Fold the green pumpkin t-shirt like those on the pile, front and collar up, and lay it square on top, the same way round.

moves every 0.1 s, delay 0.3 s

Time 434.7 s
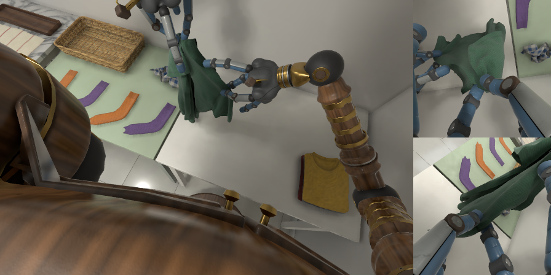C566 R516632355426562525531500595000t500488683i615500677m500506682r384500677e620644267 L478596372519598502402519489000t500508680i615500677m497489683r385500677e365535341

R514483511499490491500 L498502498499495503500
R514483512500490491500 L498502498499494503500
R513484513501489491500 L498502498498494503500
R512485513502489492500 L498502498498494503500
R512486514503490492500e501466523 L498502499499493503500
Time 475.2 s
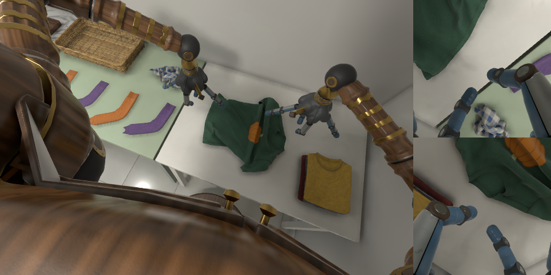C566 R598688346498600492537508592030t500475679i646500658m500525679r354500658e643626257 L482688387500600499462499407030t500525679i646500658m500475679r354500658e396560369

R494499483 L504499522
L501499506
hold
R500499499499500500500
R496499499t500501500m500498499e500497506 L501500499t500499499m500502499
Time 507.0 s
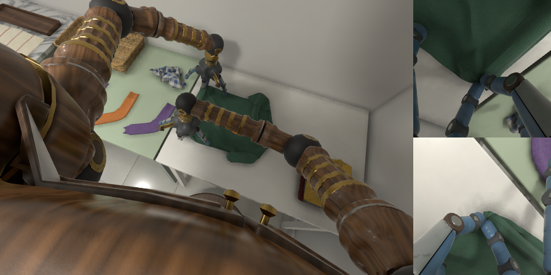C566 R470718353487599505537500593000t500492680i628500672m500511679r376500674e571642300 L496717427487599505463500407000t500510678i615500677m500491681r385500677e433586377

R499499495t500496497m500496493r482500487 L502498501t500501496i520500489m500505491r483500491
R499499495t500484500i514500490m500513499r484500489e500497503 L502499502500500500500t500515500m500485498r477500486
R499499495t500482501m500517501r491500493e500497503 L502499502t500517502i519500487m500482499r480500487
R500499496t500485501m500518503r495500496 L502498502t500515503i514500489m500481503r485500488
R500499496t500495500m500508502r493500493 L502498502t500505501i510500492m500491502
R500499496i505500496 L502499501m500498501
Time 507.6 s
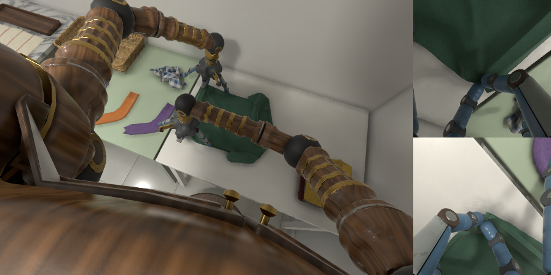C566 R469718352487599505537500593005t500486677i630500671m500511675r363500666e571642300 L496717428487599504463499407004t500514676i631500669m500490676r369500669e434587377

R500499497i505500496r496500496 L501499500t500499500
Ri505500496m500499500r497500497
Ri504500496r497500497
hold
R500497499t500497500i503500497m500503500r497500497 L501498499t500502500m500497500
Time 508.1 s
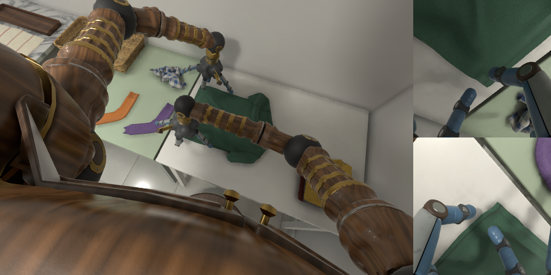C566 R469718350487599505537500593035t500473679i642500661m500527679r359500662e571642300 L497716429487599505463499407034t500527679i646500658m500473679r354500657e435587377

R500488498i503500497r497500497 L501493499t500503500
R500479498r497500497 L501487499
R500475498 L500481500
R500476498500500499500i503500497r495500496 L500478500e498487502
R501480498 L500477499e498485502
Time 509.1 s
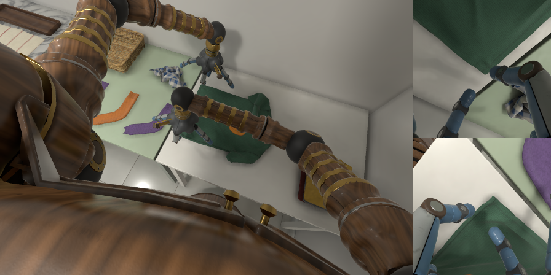C566 R469704350487599505537500593040t500470679i641500662m500530679r359500662e573639303 L497704430487599505463500407040t500530679i646500658m500470679r354500657e432578378

R527488491498500499500i503500497r498500498 L485479493499495496500
R531489489498499498500 L484482493499495496500
R535489489498499498500i505500496e525500493 L483485493498496496500
R537490488498500498500i506500495e527499492 L484487493498497497500e480494494
R540490488498500498500e528499489 L486490493499498498500e485494495
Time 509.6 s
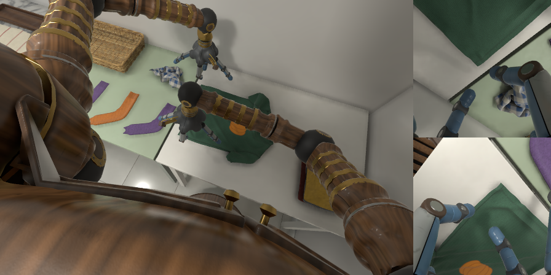C566 R479698347489599503537502593040t500470679i637500665m500530679r356500659e580638302 L491692428494600503471501404040t500530679i646500658m500470679r354500657e419571376

R542491488497500498500i505500496e529499486 L489492494499498498500
R544492488497500497500i505500496e529499485 L493495496
R544493488i505500496e531496486
R545494489498500498500i503500497e538483493
R545494489497500498500e538480494
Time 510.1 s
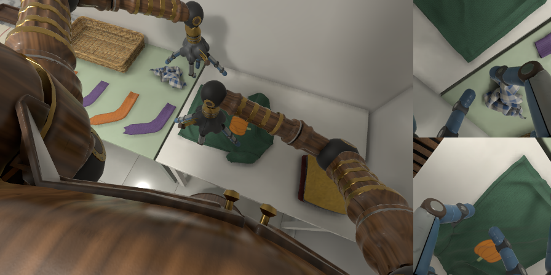C566 R499692341492600500537503593040t500470679i640500663m500530679r356500659e597639294 L483686425500600501476501403040t500530679i646500658m500470679r354500657e407567373

R544495490497500497500e531487488
R541496491497500498500e527490486
R538497493497500498500e530479493
R537498495498500498500e530475496
R535499496e525483491
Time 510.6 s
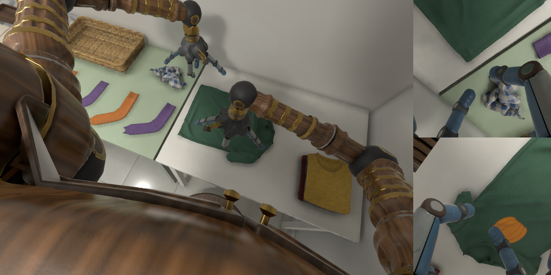C566 R523689335495600497537505593040t500470679i645500658m500530679r356500659e616633287 L482686425500600500476500403040t500530679i646500658m500470679r354500657e405566373

R533499497499500499500e521491485
R532499499500500499500e518493484
R532499500e518492484
R533500501501500499500e518492484
R533499503e517492484
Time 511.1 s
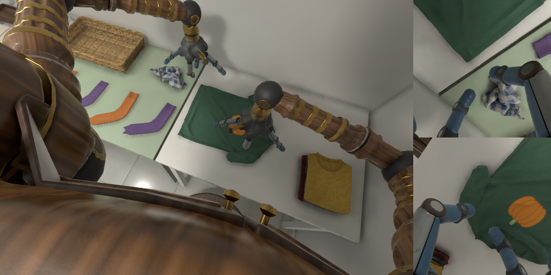C566 R540688333497600495537506593040t500470679i646500658m500530679r356500659e631625280 L482686425500600500476500403040t500530679i646500658m500470679r354500657e405566373

R533499504e515492485
R534499505e515491485
R534500506501500499500e514491486
R534499507e513491487
R534499508501500499500e513490488
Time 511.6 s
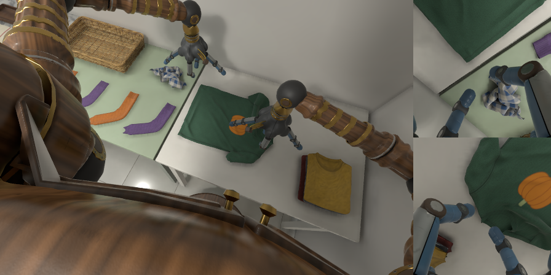C566 R560688335498600496537505593040t500470679i646500658m500530679r356500659e640621270 L482686425500600500476500403040t500530679i646500658m500470679r354500657e405566373

R534499509e511491489
R533499510501500500500e509492491
R534499511e509491492
R534499512502501499500e508491494
R534499512
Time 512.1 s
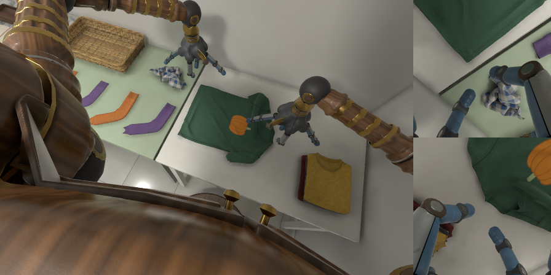C566 R578688340499600497536503593040t500470679i646500658m500530679r356500659e647616263 L482686425500600500476500403040t500530679i646500658m500470679r354500657e405566373

R534499513501500499500
R534499514
R534499515e500500498
R531499514502500499500
R518500508
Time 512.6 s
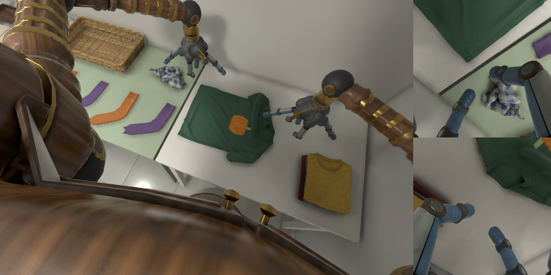C566 R597688347500600499537501593040t500470679i646500658m500530679r356500659e651611259 L482686425500600500476500403040t500530679i646500658m500470679r354500657e405566373

R506499502
hold
hold
hold
hold
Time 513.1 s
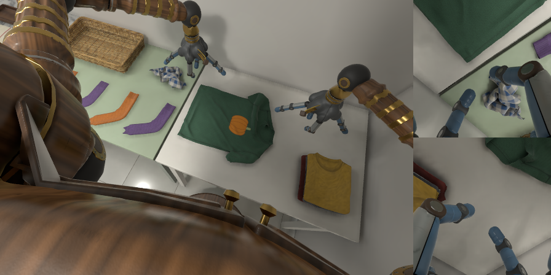C566 R609688353500600500537500593040t500470679i646500658m500530679r356500659e652611257 L482686425500600500476500403040t500530679i646500658m500470679r354500657e405567373

R499500499
hold
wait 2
R492501505t500498500m500502500 L501501497t500502500m500498500
R483503512 L502504495500499500500
R477505517 L503507495500498500500
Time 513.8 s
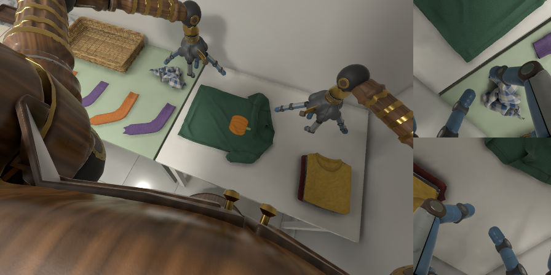C566 R609688353501600500537499593040t500470679i646500658m500530679r356500659e652611257 L482686425500600500476500403040t500530679i646500658m500470679r354500657e405567373

R475505519500500500500 L503508495500498500500
R472507521e483503531 L503510494500498500500
R470508523e481502533 L504511492501498500500
R469510523e479503533 L504513492501497500500
R469511523 L504514492500497500500
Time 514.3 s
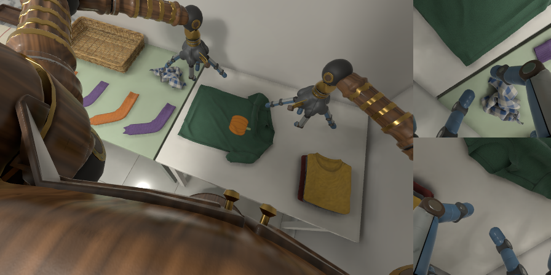C566 R599691361500600500537500593044t500468679i646500658m500532679r356500659e647613266 L483690423500600500479500402043t500532679i646500658m500469679r354500657e406569373

R471512522 L504516493500497500500
R473513521 L504517493500497500500e508512501
R476515518 L503518493500497500500e510513502
R480516515 L503518494500497500500e509514501
R485516510501500501500 L503519495500497500500
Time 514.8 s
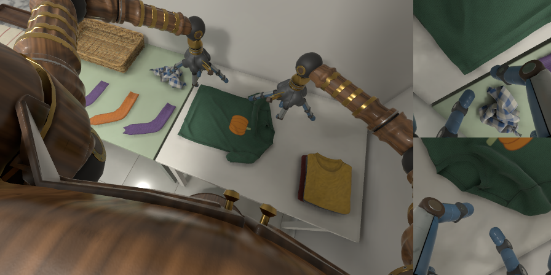C566 R583697374500600499537500593044t500468679i646500658m500532679r356500659e636615283 L486698419500600500484500401043t500532679i646500658m500469679r354500657e408573373

R490515507 L502519496501497500500
R494516504 L501519496
R496516502 L501518497
R497516500 L501518497e509513500
R498515500e492503505 L501517497
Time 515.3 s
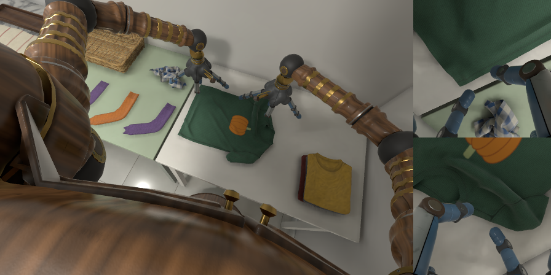C566 R573706381500600499537501593044t500468679i646500658m500532679r356500659e626618291 L487709417500600500490500401043t500532679i646500658m500469679r354500657e411580373

R498514500 L501516498
R499513500 L501515498
R499511499 L500512498
R500508499 L500509498
R501504498 L500504499
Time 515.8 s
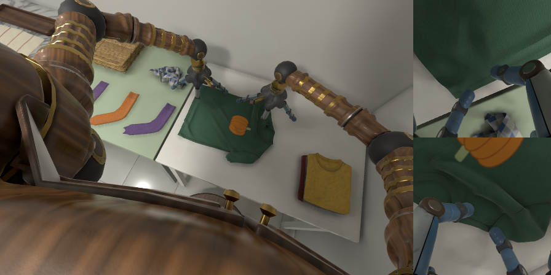C566 R572715382500600500537500593044t500468679i646500658m500532679r356500659e622621293 L487719417500600500490500401043t500532679i646500658m500469679r354500657e414587372

R501501498 L500501499500499500500
hold
R500499499 L500499499500500500500
hold
hold
